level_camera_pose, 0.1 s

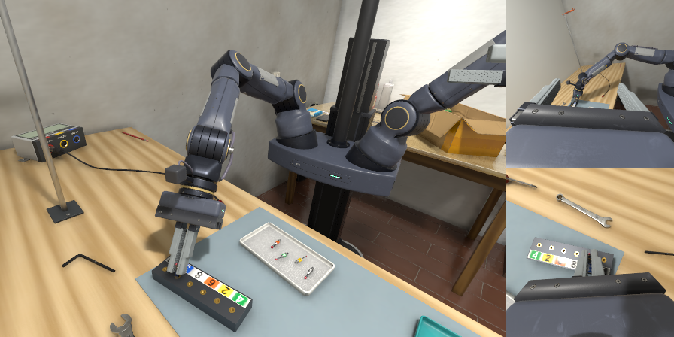R -106 360 328, -15 76 -63, -97 -1 23, 6. L 338 16 421, -95 7 30, 30 32 90, 110. Camera 405, 3 45 89, 100 -7 0
R474590332485576437403499523006 L585504355405507530530532590110

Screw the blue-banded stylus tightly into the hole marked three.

R474590332466577445415500552006
